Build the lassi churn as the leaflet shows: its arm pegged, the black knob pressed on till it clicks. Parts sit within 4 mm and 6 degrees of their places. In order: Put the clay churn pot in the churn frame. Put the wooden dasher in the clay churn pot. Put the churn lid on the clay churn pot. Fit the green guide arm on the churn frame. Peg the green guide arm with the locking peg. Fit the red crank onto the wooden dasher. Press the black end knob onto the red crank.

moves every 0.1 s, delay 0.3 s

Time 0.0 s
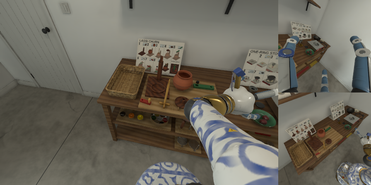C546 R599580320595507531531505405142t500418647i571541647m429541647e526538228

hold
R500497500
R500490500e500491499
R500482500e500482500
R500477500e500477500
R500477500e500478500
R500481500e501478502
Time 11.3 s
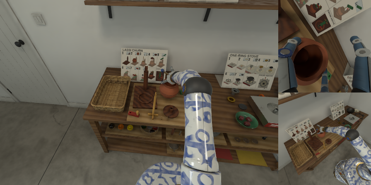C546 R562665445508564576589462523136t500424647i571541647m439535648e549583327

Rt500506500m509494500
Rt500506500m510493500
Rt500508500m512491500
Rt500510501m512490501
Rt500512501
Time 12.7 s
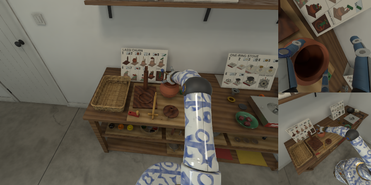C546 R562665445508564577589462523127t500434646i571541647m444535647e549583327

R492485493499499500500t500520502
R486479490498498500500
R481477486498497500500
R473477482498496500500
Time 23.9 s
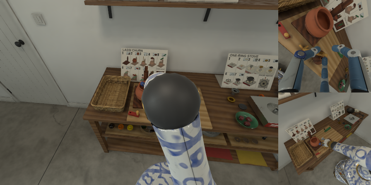C546 R525646385511570570590464522036t500478649i527515647m479512648e512545282

Rt500502499m503498499
Rt500503499m505498499
Rt500504499m506497498
Rt500505499m507496498
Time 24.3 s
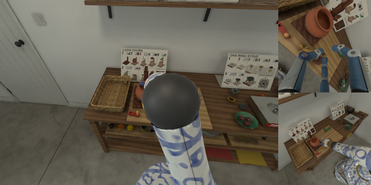C546 R525646385511570570590464522023t500489647i527515647m486508647e512545282

Rt500505498m507495496
Rm507493496
R500499500
R500494501
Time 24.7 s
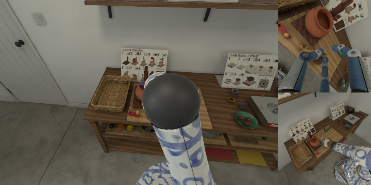C546 R525646385511570570590464522021t500490647i527515647m488508648e512545282

R500488501
R501481502
R501476504499500500500
R502471507
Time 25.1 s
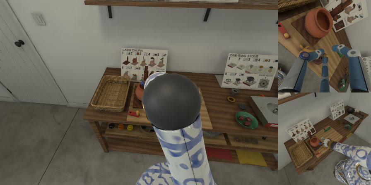C546 R525644385511570570590464522021t500490647i527515647m489508647e512545281

R501466509498499500500
R501459512498499500500
R501454516498499500500
R499453520499498500500
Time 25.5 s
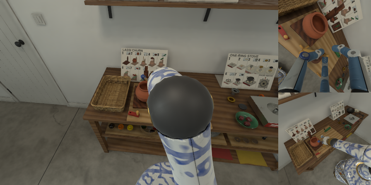C546 R526634387511571569590464523021t500490647i527515647m489508647e514542277

R497455525499498500500
R493462529
R489469533500498500500
R486477535501498501500
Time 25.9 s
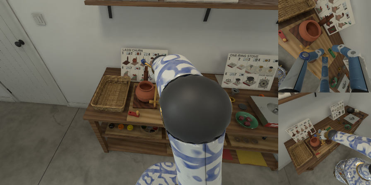C546 R525617393509573568590465526021t500490647i527515647m489508647e518540275

R485484535502498501500
R483490533503498500500
R484494531503498500500
R486499526
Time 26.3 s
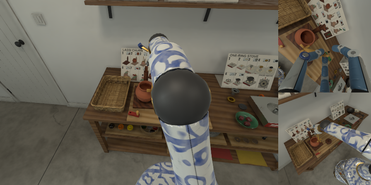C546 R521603408507574567590465528021t500490647i527515647m489508647e516544283

R487503522502499501500
R489505516
R492505511
R496502506
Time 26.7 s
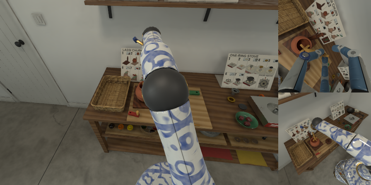C546 R514602420506572569589465529021t500490647i527515647m489508647e512551294

R499501502
R501499500501500500500
hold
hold
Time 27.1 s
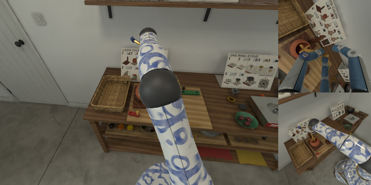C546 R511604424505572570589465529021t500490647i527515647m489508647e511555298

R500503500500501500500
R500507500500503500500
R500509500500503500500
R499510500
